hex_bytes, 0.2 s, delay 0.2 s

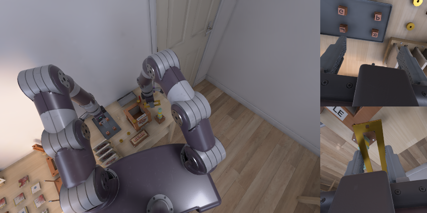R -54 706 471, 12 99 2, -15 -1 99, 41. L -363 730 355, 0 100 0, 66 0 -75, 94. Base. Camera 902, 0 85 53, 100 0 0

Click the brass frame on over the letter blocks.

9A45F289C7E187264CAE4800800800800800800000800800800
